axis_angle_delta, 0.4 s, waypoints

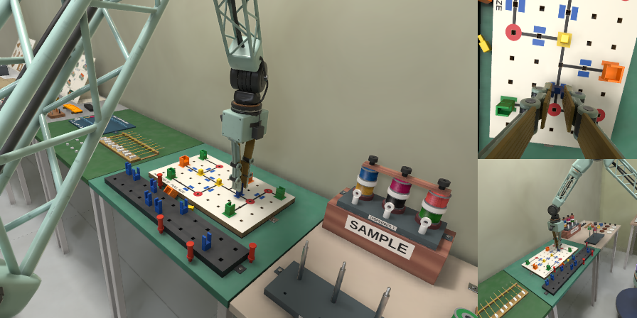R 746 283 51, 0 0 -100, 100 0 0, 21. Base. Camera 103 -249 530, 69 58 -43, 67 -74 7

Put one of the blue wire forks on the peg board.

gripper: 3.4
base: 0.0 0.0 0.0
